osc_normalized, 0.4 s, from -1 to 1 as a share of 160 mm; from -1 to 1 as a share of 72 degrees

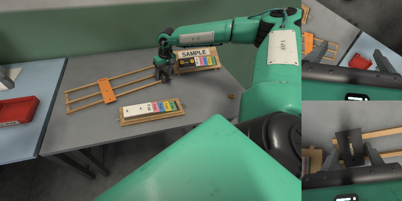R 569 -434 24, -1 0 -100, 14 99 0, 67. L 462 151 319, 0 0 -100, 0 100 0, 110. Base. Camera 118 -44 512, 53 -36 -77, -56 -83 0

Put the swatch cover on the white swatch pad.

[-0.002, -0.005, -0.004, 0.002, 0.002, 0.000, 0.20, 0.000, 0.000, 0.000, 0.000, 0.000, 0.000, -1.00, 0.000, 0.000, 0.000]
